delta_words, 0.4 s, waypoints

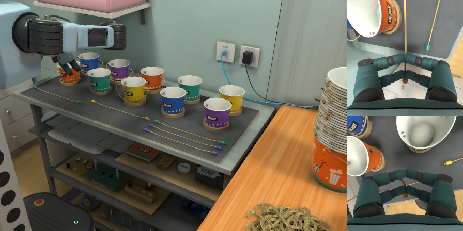R -449 587 1411, 13 93 35, 62 20 -76, 0, tips 19 -4 110, 19 7 111, -19 7 110, -19 -6 110. L -645 591 1510, 21 93 31, -44 37 -82, 0, tips 19 4 110, 19 -7 111, -19 -7 110, -19 7 110. Base. Camera 707, 0 50 87, 100 -1 0

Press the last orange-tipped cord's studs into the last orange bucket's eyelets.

R left 5 down 6 near 13 tipnear 9 ccw 42 tipright 9t500506496i500492494m500495496r500505497 L left 3 down 5 near 16 tipnear 6 cw 2 tipleft 2t500495497i500507495m500505497r500495497 B500500500
